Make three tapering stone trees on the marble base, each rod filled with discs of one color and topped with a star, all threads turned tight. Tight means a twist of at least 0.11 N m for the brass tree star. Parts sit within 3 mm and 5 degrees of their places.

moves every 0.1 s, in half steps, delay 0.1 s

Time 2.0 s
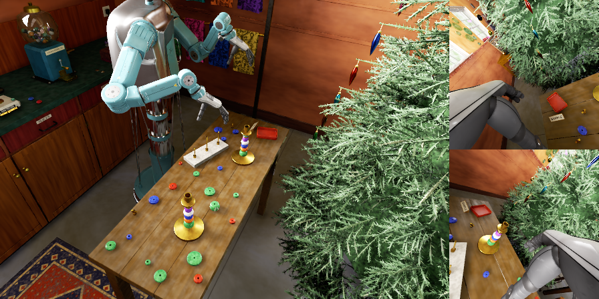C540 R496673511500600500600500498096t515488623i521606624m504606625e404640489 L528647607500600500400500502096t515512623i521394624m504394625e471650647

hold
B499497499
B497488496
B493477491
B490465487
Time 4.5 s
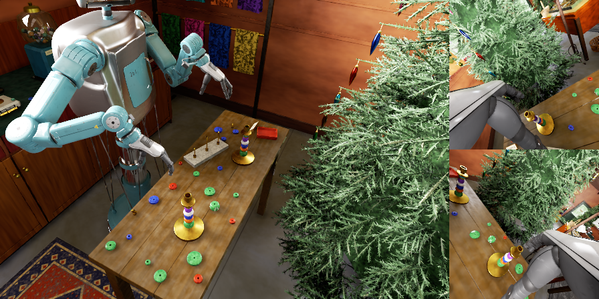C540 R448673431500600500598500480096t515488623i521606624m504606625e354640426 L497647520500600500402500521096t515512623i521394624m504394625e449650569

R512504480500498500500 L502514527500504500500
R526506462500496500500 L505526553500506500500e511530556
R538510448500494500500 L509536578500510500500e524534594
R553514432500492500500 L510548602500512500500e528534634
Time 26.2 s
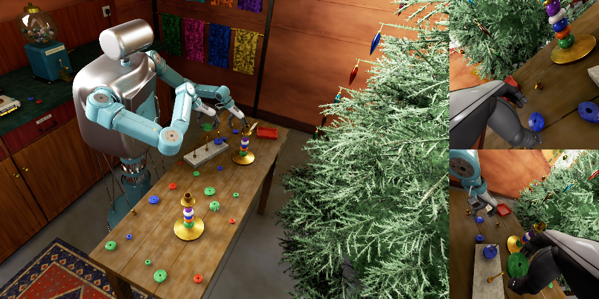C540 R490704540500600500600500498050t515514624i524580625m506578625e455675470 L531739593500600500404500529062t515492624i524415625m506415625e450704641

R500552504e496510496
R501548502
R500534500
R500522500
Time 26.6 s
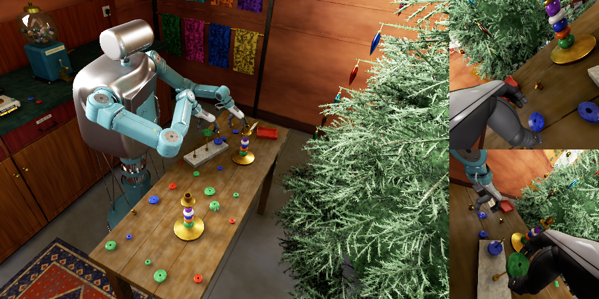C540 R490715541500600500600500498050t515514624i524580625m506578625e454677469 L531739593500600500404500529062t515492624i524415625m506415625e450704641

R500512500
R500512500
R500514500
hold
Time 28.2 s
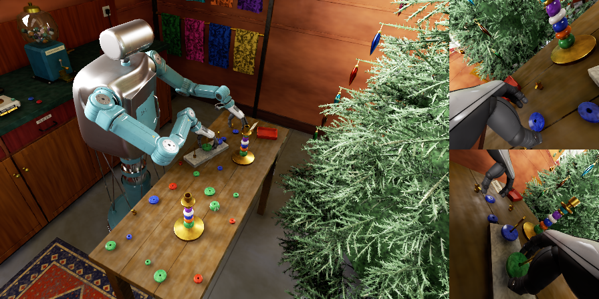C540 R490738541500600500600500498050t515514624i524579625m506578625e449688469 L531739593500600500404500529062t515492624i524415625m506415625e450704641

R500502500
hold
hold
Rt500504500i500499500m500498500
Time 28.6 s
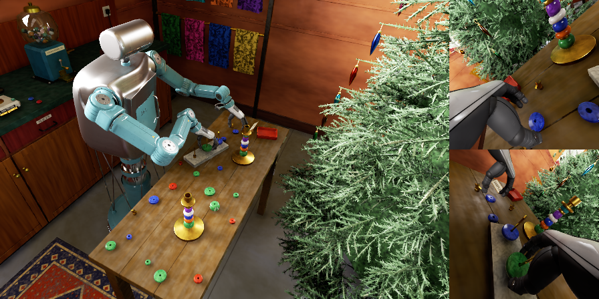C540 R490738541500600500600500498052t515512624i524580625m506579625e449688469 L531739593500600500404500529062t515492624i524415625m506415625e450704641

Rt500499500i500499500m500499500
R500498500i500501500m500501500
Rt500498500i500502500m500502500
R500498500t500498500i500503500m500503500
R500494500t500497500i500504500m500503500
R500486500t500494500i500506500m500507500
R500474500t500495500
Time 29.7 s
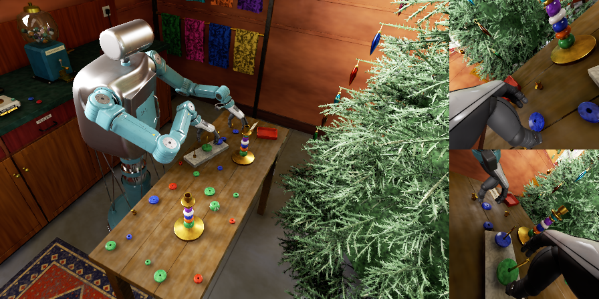C540 R489719540500600500600500500066t515506624i524587625m506587625e452681468 L531739593500600500404500529062t515492624i524415625m506415625e450704641

R465444443498472501500e485468420
R446496413498456501500e448490376
R435522396500446500500e417494354
R432528395501444502500e395486356
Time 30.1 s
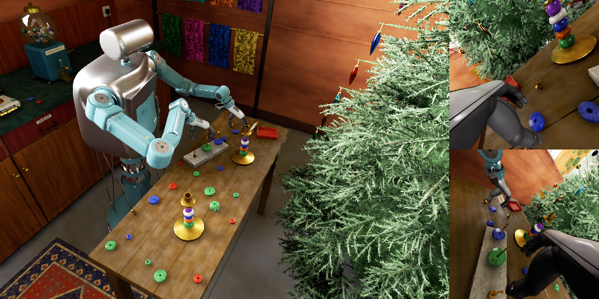C540 R479717524501600500596499527066t515506624i524587625m506587625e443677446 L531739593500600500404500529062t515492624i524415625m506415625e450704641

R431530396501444502500e379474368
R431528396499446503500
R432528395499446503500
R435528396501446502500
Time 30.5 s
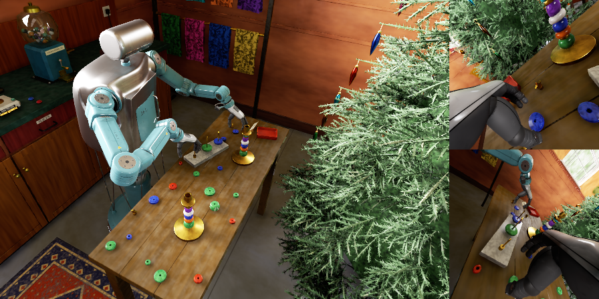C540 R463723500500600500575500567066t515506624i524587625m506587625e416670421 L531739593500600500404500529062t515492624i524415625m506415625e450704641

R437528400501448502500
R441526402500450500500
R441526404500450500500
R441526404498450501500
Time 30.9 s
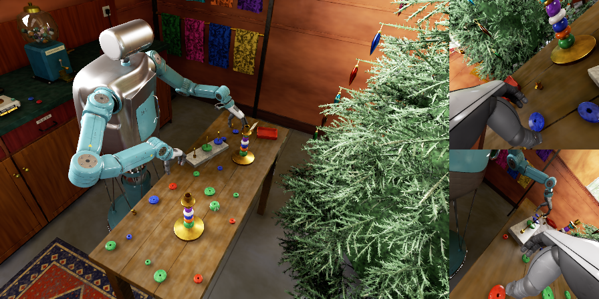C540 R450728480500600500546500589066t515506624i524587625m506587625e392660412 L531739593500600500404500529062t515492624i524415625m506415625e450704641

R439528403498448501500
R437528400499446503500
R441528409501450502500
R451530424500458500500
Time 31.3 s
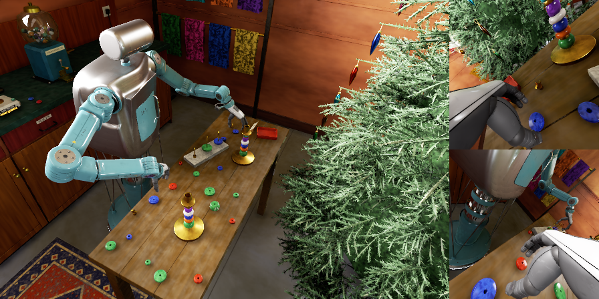C540 R438734460501600501512499599066t515506624i524587625m506587625e379655412 L531739593500600500404500529062t515492624i524415625m506415625e450704641

R468532449498472501500
R486528476499486503500
R495520494
R499510498498498501500
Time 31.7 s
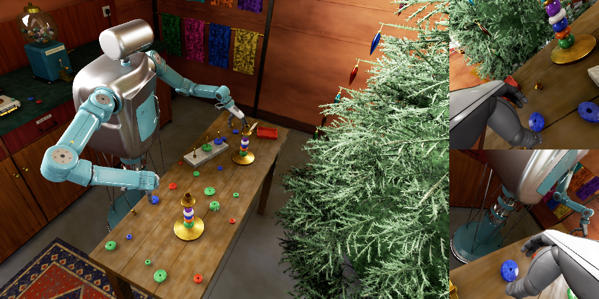C540 R435739455500600501503499600066t515506624i524587625m506587625e379656412 L531739593500600500404500529062t515492624i524415625m506415625e450704641

R500504500
hold
R500502500
hold
hold
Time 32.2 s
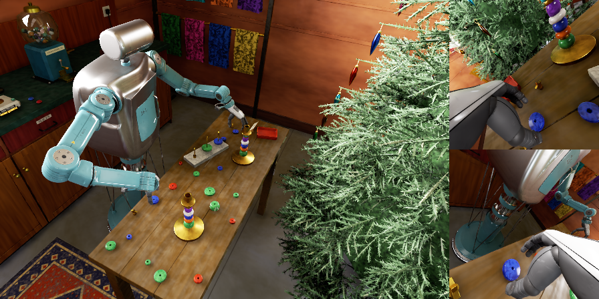C540 R434739455500600500502500600066t515506624i524587625m506587625e379656412 L531739593500600500404500529062t515492624i524415625m506415625e450704641

Rt500501500i500499500 L500498500
R501506502t500507500i500493500m500494500 L501492502
R501514502t500512500i500487500m500488500 L502482508500498500500
R500528500t500512500i500487500m500488500 L509474527
R498536501t500511500i500494500m500489500 L518472549500496500500
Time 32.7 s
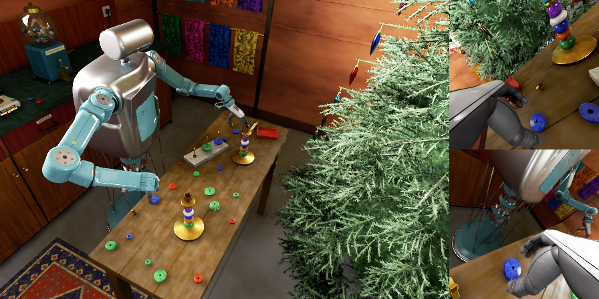C540 R435741455500600500502500600050t515514624i524578625m506580625e381657412 L531737594500600500404500528062t515492624i524415625m506415625e450703643

R498530501t500503500i500495500m500495500 L526470576500496500500
R500520500t500502500m500497500 L530470592500494500500
R500510500t500499500i500499500m501500500 L534468601500494500500
Rt500505499m500498499 L534470599500494500500
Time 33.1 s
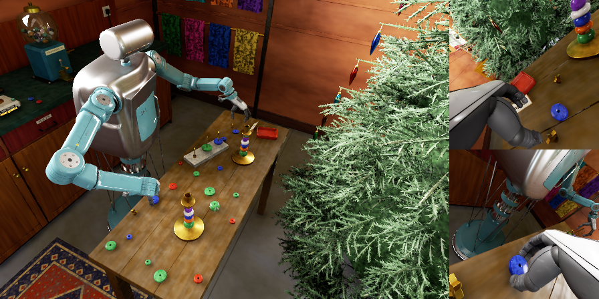C540 R434747456500600500502500600040t515518625i524573625m506573625e382659412 L538730613500600500403500524062t515492624i524415625m506415625e451696650

Rt500506499i499499500m500497499 L529474586500494500500
Rt500507499i499498500 L522480567
L516486546500498500500
Ri500497500m500497500 L510492529500498500500
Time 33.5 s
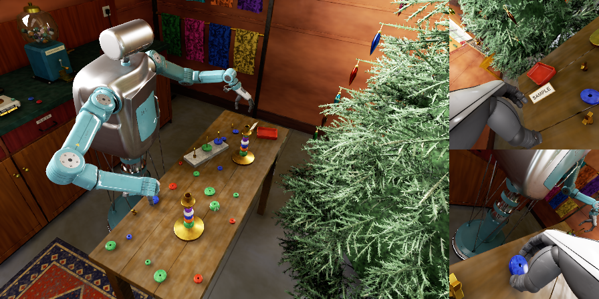C540 R434747456500600500502500600039t515519624i524573625m506573625e382659412 L543725628500600500402500521062t515492624i524415625m506415625e452691653

L504494513
R502500499 L502498504
R500490500
R503476501
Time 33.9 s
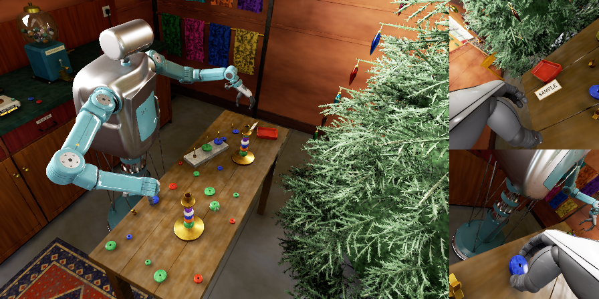C540 R434746456500600500502500600039t515519624i524573626m506573625e382659412 L543725630500600500402500521062t515492624i524415625m506415625e452691654

R513454513
R528440531
R553446558
R573460584e580516503
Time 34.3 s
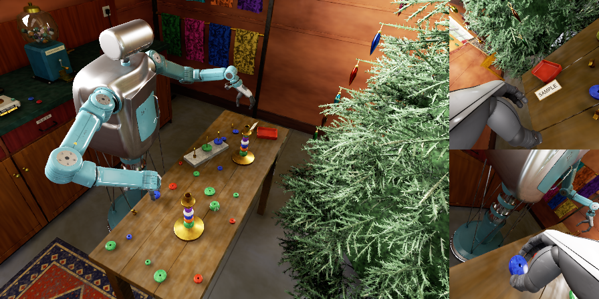C540 R439737460500600500502500600039t515519624i524573626m506573625e385658412 L543724630500600500402500521062t515492624i524415625m506415625e452691654

R585466594
R587466595
R585468596
R585468596
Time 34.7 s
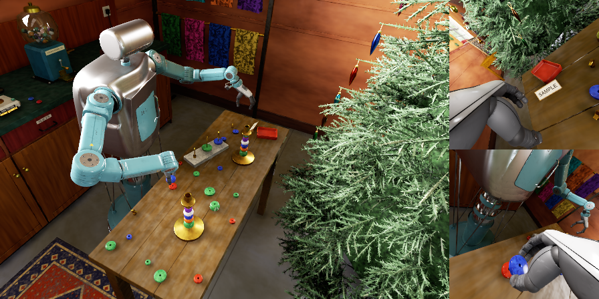C540 R459729482499600500502500600039t515519624i524573626m506573625e407663416 L543725630500600500402500521062t515492624i524415625m506415625e452691654

R585470596e610504546
R585468596e608496556
R584468597e601496564
R582468598e594496574
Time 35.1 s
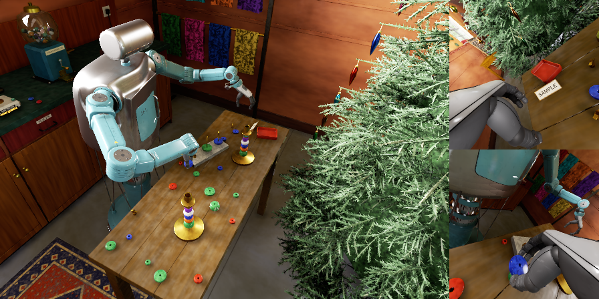C540 R474723500499600500502500600039t515519624i524573626m506573625e431663428 L543725630500600500402500521062t515492624i524415625m506415625e452691654

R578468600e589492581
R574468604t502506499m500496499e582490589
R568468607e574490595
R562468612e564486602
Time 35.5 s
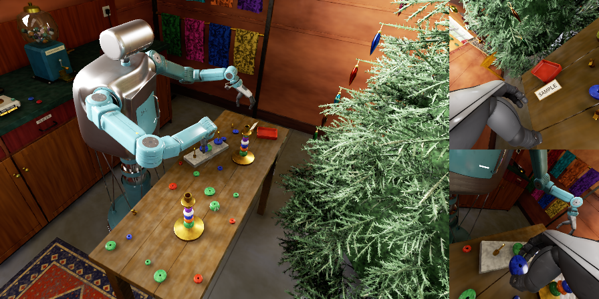C540 R492715524499600500502500600038t516519624i524573626m506572625e449661447 L543725630500600500402500521062t515492624i524415625m506415625e452691654

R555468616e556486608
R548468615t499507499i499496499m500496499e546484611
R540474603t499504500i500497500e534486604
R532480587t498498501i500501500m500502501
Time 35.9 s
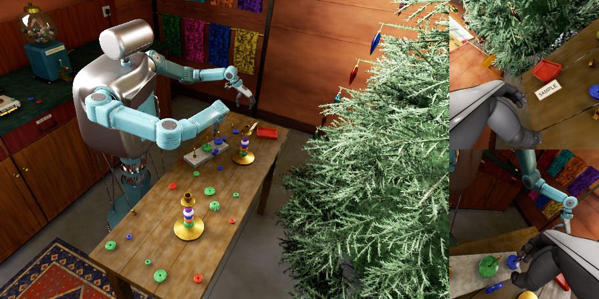C540 R503709548499600500502501600028t516526623i523569625m506569624e459658470 L543725630500600500402500521062t515492624i524415625m506415625e452691654

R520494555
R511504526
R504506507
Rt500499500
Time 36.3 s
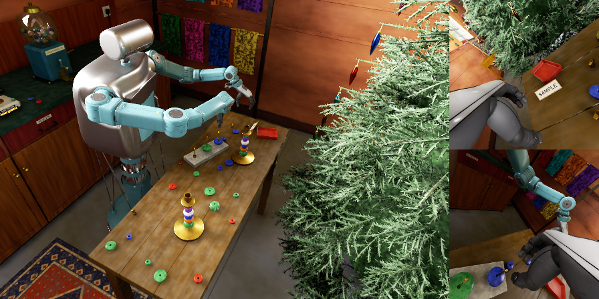C540 R505708556500600500502500600033t515523624i524571625m506571625e460658479 L543725630500600500402500521062t515492624i524415625m506415625e452691654

hold
R500500500500502500500t500496500i500503500m500504500 L499500498
R500502496500506500500t500490500i500509500m500510500 L496502488500502500500
R500506491500516500500t500485500i500514500m500514500 L492508475500506500500
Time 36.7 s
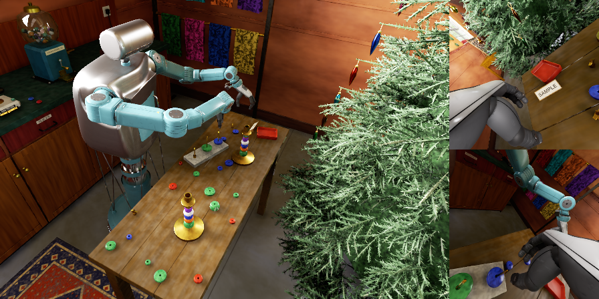C540 R505709556500600500504500600040t515520624i524575625m506575626e460658479 L543725629500600500402500521062t515492624i524415625m506415625e452691654

R501512484500528500500t500486500i500513500m500513500 L485512456500512500500
R503516474500540500500t500491500 L478518437500518500500
R503518470500550500500 L473524418500522500500
R501522466500558500500 L468528404500526500500
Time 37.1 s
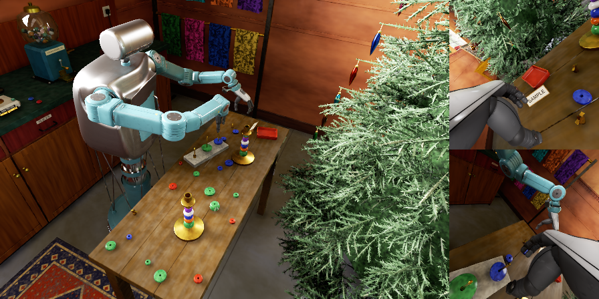C540 R506712550500600499536501593066t515506624i524587625m506587626e459657470 L538729614500600500406500535062t515492624i524415625m506415625e451694652

R501524466500560500500e492468462 L467528398500526500500
R501522466502560499500e492472470 L468528404500526500500
R501522466502560499500 L474530421498522501500
R501522466501560502500 L481530444498516501500
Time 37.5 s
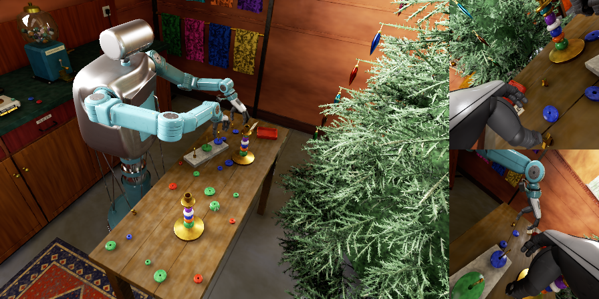C540 R506716544500600500568500573067t515506624i524587625m506587626e457652463 L532734597500600500413500549062t515492624i524415625m506415625e451699646

R503524465501560502500 L488528472
R504522467500562500500 L496520491500502500500
R503522465500562500500 L500512500
R504522467500560500500e501518506 L501506502
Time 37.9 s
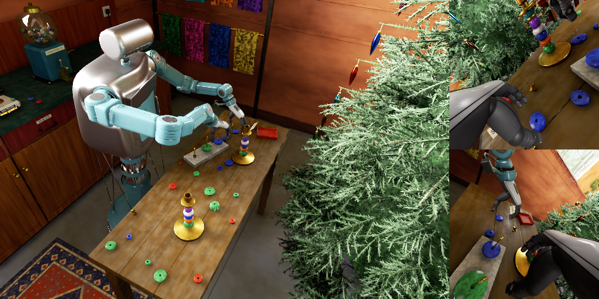C540 R506722535500600500595500532067t515506624i524587625m506588626e456655461 L531739593500600500415500552062t515492624i524415625m506415625e451701644

R506524468500560500500e504516513
R510524471499560498500 L500502500
R515524472500560500500
R519522475500560500500
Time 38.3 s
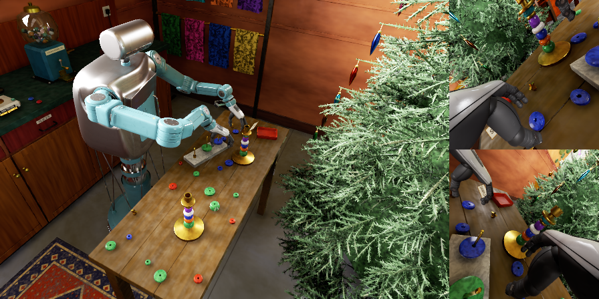C540 R509726530500600501600500494067t515506624i524587625m506588626e457660465 L531739593500600500415500552062t515492624i524415625m506415625e450701644

R524522477498560501500
R530524479498560501500e509518549
R535524480500560500500e507518555
R536524482499556498500e506522557
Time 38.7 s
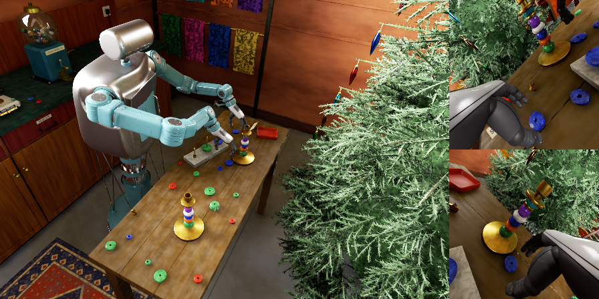C540 R516732525500600500585501447067t515506624i524587625m506588626e459664474 L531739593500600500415500552062t515492624i524415625m506415625e451701644

R533526486499550498500e502532557
R526526489499540498500e496540551
R516526492500524500500e493536535
R504524496500510500500e494528519
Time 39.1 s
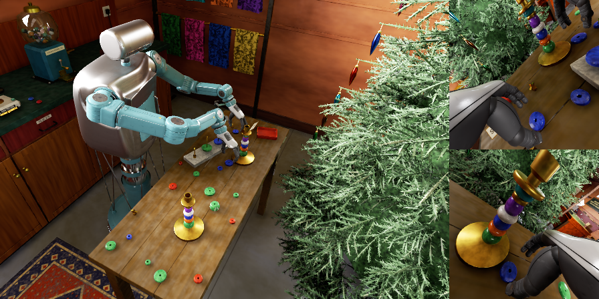C540 R520737523500600500570500428067t515506624i524587625m506588626e458672484 L531739593500600500415500552062t515492624i524415625m506415625e451701644

R502516499e495520507
R503508501e496514504
R500504500
R500502500
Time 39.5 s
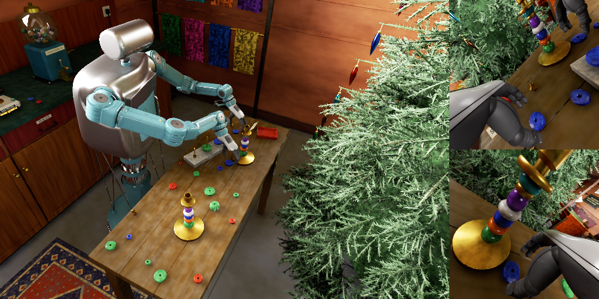C540 R520739523500600500569500428067t515506624i524587625m506588626e457675486 L531739593500600500415500552062t515492624i524415625m506415625e450701644

hold
hold
R498506501t500502500i500499500m500499500 L500506500t500498500i500501500m500501500
R496516502t500506500i500495500m500495500 L500514500t500492500i500507500m500507500
R496528502e491528509 L498528501t500487500i500512500m500512500
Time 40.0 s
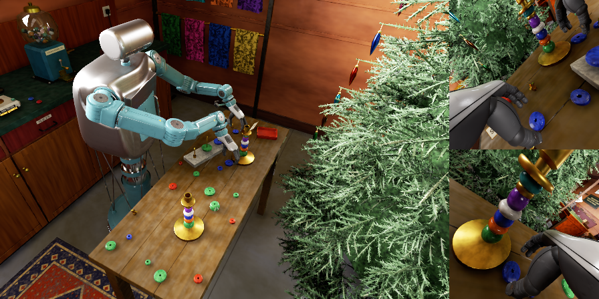C540 R520740523500600500569500428066t515506624i524587625m506587626e457676486 L531740593500600500415500552061t515491624i524415625m506415625e450702644

R498536501t500505500i500495500m500495500 L498536501t500488500i500512500m500512500
R498532501t500504500i500495500m500495500 L498532501t500489500i500511500m500511500
R500520500t501500500i500499500m500499500 L500520500t500499500i500501500m500501500
R500510500t500504500i500498500m500498499 L500508500t500495499i500503499m500502499
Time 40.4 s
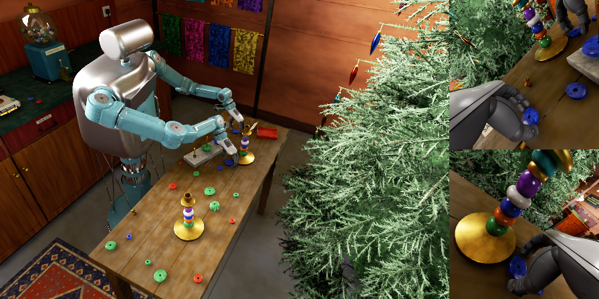C540 R520747523500600500569500428053t515512624i524580625m506580625e455680488 L531747593500600500415500552034t515478625i524429626m506429625e449703643

Rt500507500i500497500m500497500 L500506500t500495499m500502499
Rm500497500 Lt500495499i499504499m500504499
Ri500497500m500497500
Rt501506500i500497500m500497500 Lt500495499m500502500
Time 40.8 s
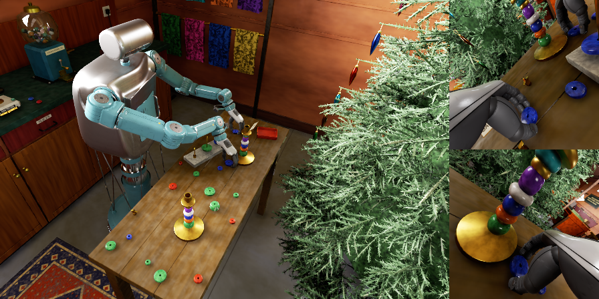C540 R520747523500600500569500428047t515516625i524578625m506577625e455680488 L531747593500600500415500552033t515478624i523430625m506430625e449703643

Rt500504500i500498500m500498500
Rt500503500i500499500m501500500 L503502501i500502500
Rt500501500i500501500m500501500
hold
Rt500500499m500501500 L500502500
Rm500501500
Rt500499500
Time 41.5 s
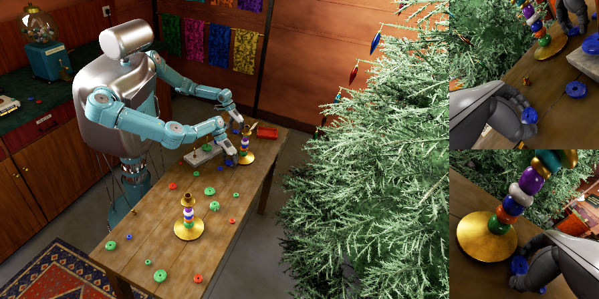C540 R520747523500600500569500428045t515517624i524576625m506577625e455680488 L531747593500600500415500552032t515477624i524430625m506430625e449703643

Rt500503500i500498500m500498500
Rt501506500i500496500m500496500
R499502498t501507500
R499504498
Rt500506499i500497499m500497499
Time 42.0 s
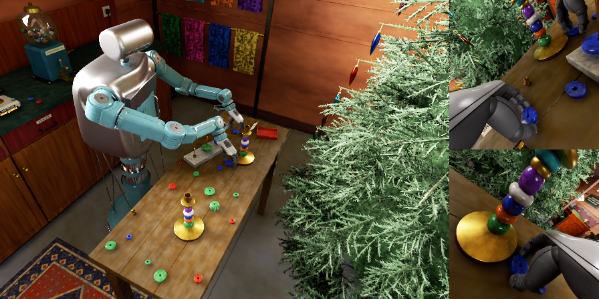C540 R520747523500600501569500428039t515519624i524573625m506573625e455680488 L531747593500600500415500552032t515477624i524430625m506430625e449703643

Rt500506499m500496499
Ri500497500
Rm500497500
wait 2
R500502500
R500492500
R498478501
R490452503500496500500t500507499i499497499m500497499
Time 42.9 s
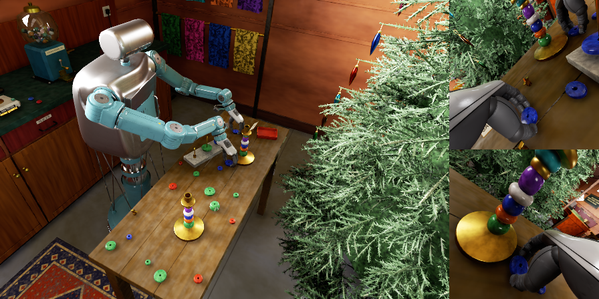C540 R520746523500600500569500428039t515519624i524573625m506573625e455680487 L531747593500600500415500552032t515477624i524430625m506430625e449703643

R476434510500488500500
R452428526500474500500
R435428544498458501500e506468454
R442428562498450501500e510462475
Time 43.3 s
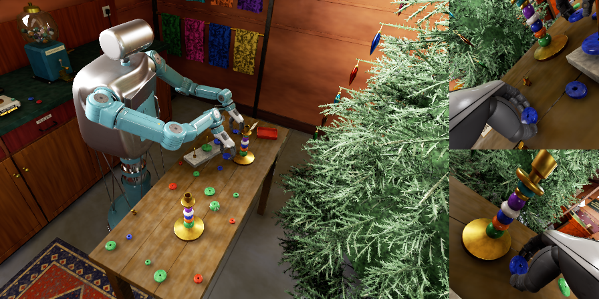C540 R511730528501600500581499442038t515520624i523573625m506573625e457674478 L531747593500600500415500552032t515477624i524430625m506430625e449703643

R462428577499446503500e513460503
R482426589501446502500e513458522
R492428591501446502500e513456531
R495438580500454500500
